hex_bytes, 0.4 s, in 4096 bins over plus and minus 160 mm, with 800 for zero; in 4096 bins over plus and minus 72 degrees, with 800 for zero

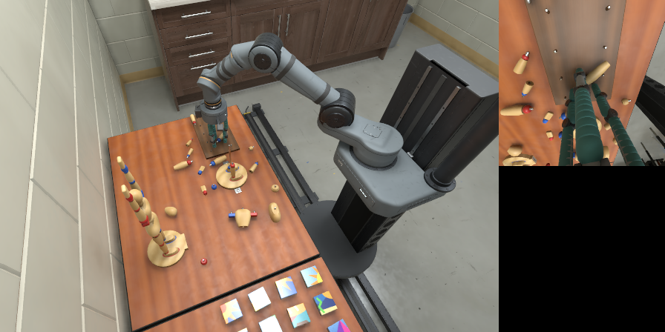R -131 891 822, 0 100 1, 49 -1 87, 43. Base. Camera 920, 0 79 61, 100 0 0

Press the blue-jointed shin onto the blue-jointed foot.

800800800800800800FFF800800800
